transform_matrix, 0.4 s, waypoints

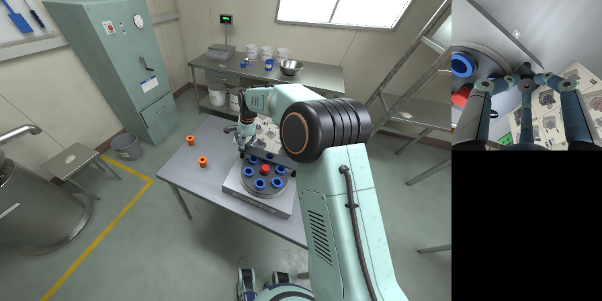R 570 164 165, 0 0 -100, 99 -17 0, 26, tips 0 -21 146, 19 11 146, -18 10 145. Base. Camera 52 215 706, 66 5 -75, 7 -100 0
matrix: 0.165 0.986 -0.002 0.570 0.986 -0.165 0.000 0.164 0.000 -0.002 -1.000 0.165; gripper: 0.026; thumb: 0.000 -0.021 0.146; index: 0.019 0.011 0.146; middle: -0.018 0.010 0.145
base: 0.000 0.000 0.000

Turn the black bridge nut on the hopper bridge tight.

matrix: 0.873 0.488 0.003 0.570 0.488 -0.873 -0.001 0.165 0.002 0.002 -1.000 0.166; gripper: 0.011; thumb: 0.000 -0.013 0.142; index: 0.008 0.004 0.140; middle: -0.009 0.003 0.140
